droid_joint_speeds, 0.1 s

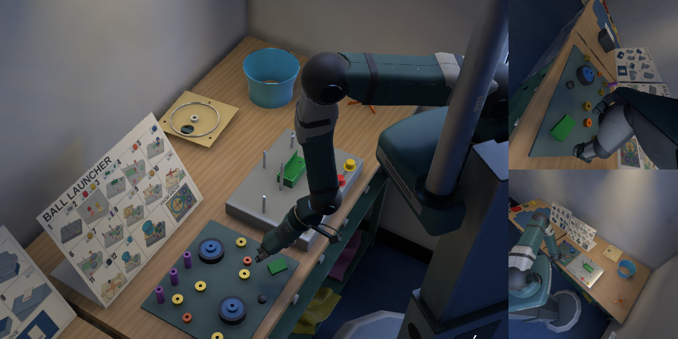R joints -75 74 116 -49 -33, 178 408 918, 34 1 -94, -18 98 -5, 44, tips 15 6 124, 15 87 126, 6 44 75. Torso joints 941. Base. Camera -683 785 2249, 63 -24 -74, -35 -94 0

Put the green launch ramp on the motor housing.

[-0.02, 0.25, -0.05, -0.28, 0.15, 0.54, 0.000, 0.000, 0.000, 0.000, 0.000, 0.000, 0.000, 0.000, 0.000, 0.000, 0.000, 0.000, 0.00]
